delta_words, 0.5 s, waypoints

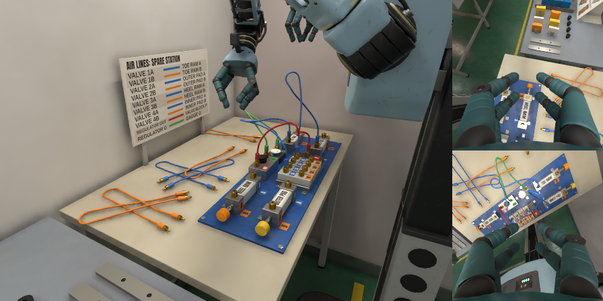R 245 29 968, 0 100 -1, 89 0 45, 26, tips 18 -21 131, 19 22 130, -19 21 131, -19 -21 131. L 15 158 660, -21 77 -61, -94 0 33, 26, tips 19 21 131, 19 -21 131, -19 -21 131, -19 21 131. Base. Camera 495, -1 40 92, 100 2 0

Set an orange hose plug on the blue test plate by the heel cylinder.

R near 2 tipleft 1 close 1i500500500m500500500r500500500 L near 2 cw 1 open 1i500500500m500501499r500500500 B548535623
